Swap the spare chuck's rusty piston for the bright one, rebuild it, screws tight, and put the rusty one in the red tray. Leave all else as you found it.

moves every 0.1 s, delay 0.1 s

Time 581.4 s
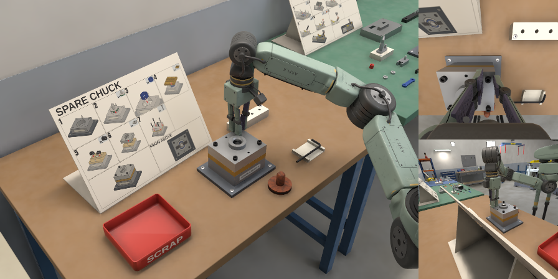C539 R521692501500600500568500573021e604663481

hold
hold
hold
R500500500500500500479
hold
hold
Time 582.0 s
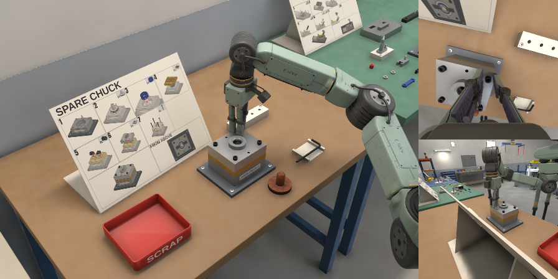C539 R521692501500600500557500582019e603664481

hold
hold
hold
hold
hold
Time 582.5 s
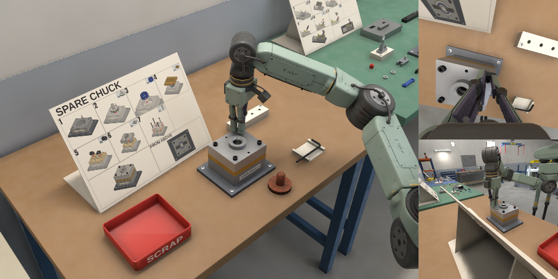C539 R521692501500600500557500582010e603664481

R500500500500509500500
R500499500500532500500
R500499499500552500500
R500499499500558500500
R500499499500559500500
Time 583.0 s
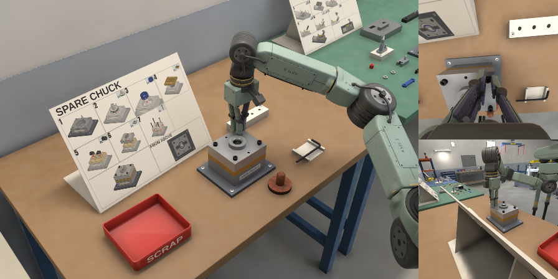C539 R521692501500600500586500551010e604662481

R500499499500559500500
R499499499500559500500e502487495
R499499499500559500500
R499499499500561500500
R499499500500560500500
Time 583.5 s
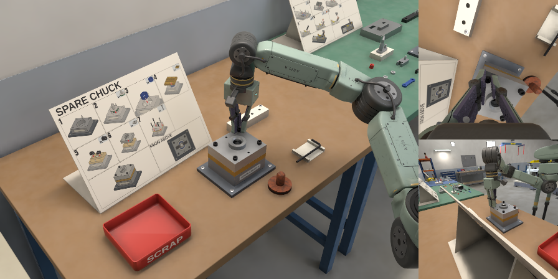C539 R522693501500600500584500446010e605656479

R499499500500559500500
R499499500501559500500
R498499500501560500500
R499499500500559500500e500497499
R499499501501560500500
